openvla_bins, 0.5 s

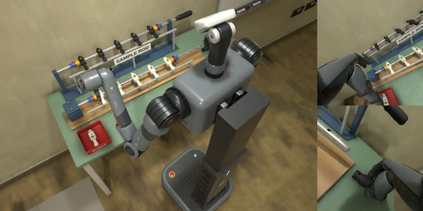R 352 -416 1857, 5 52 85, -55 -70 46, 26, tips 16 25 123, 25 68 124, 6 68 124, -13 40 60. L -313 -70 1262, 4 53 85, 63 65 -43, 96, tips 17 13 122, 29 -106 123, 6 -107 125, -18 -107 121. Base. Camera 1390, -4 -53 -85

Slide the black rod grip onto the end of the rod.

118 115 77 128 133 135 31 128 128 128 128 128 128 128 128 128 128 129 126 128 128 128 128 128 128 255 128 128 128 128 128 128 128 128 128 128 128 128 128 128 128
